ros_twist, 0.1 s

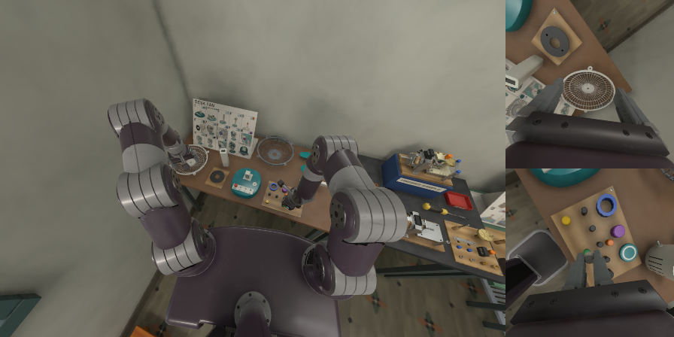R 366 -118 88, 27 16 -95, 87 -46 17, 18. L 462 400 198, 18 9 -98, -47 88 0, 94. Base. Camera 13 9 900, 54 7 -84, 12 -99 0

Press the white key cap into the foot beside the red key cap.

right_twist: {linear: {x: 0.091, y: 0.231, z: 0.076}, angular: {x: 0.35, y: -0.88, z: 0.10}}
right_gripper: {position: 0.000}
left_twist: {linear: {x: 0.000, y: 0.000, z: 0.000}, angular: {x: 0.00, y: 0.00, z: 0.00}}
left_gripper: {position: 0.094}
cmd_vel: {linear: {x: 0.000, y: 0.000}, angular: {z: 0.00}}
